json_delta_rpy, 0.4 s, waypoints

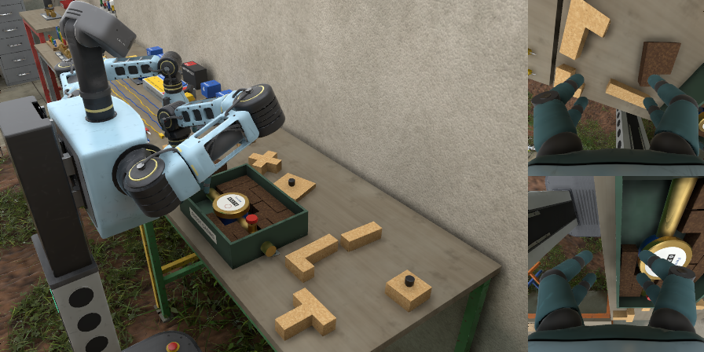R 246 27 925, 0 -17 -99, 100 0 0, 61, tips 19 -39 131, 19 39 131, -19 39 131, -19 -38 132. L 367 358 955, 0 0 -100, 42 -91 0, 84, tips 19 50 131, 19 -50 131, -19 -50 131, -19 50 131. Base. Camera -166 -1022 1660, 45 72 -53, 84 -55 -3

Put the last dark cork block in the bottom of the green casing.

{"right": {"position": {"x": 58.5, "y": -158.3, "z": 16.9}, "rotation": {"roll": 4.5, "pitch": -0.1, "yaw": 0.0}, "thumb": {"thumb_x": 0.0, "thumb_y": -0.2, "thumb_z": 0.0}, "index": {"index_x": 0.0, "index_y": 0.4, "index_z": 0.0}, "middle": {"middle_x": 0.0, "middle_y": 0.4, "middle_z": 0.0}, "ring": {"ring_x": 0.0, "ring_y": -0.4, "ring_z": 0.0}}, "left": {"position": {"x": 49.3, "y": -90.3, "z": -68.7}, "thumb": {"thumb_x": 0.0, "thumb_y": 0.2, "thumb_z": 0.0}, "index": {"index_x": 0.0, "index_y": -0.3, "index_z": 0.0}, "middle": {"middle_x": 0.0, "middle_y": -0.3, "middle_z": 0.0}, "ring": {"ring_x": 0.0, "ring_y": 0.2, "ring_z": -0.3}}, "base": {"forward": -0.1, "left": 0.0, "turn_left": 0.0}}
